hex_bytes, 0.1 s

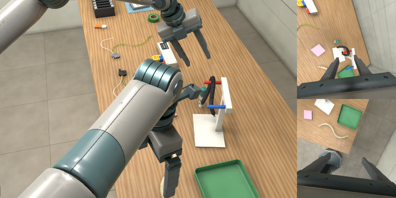R 15 648 413, 0 100 0, 42 0 -91, 128. L 161 700 863, 47 88 -1, 88 -47 -3, 60. Camera 1009, 0 72 69, 100 0 0

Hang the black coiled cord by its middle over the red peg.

805800802800800800000800800800800800800875
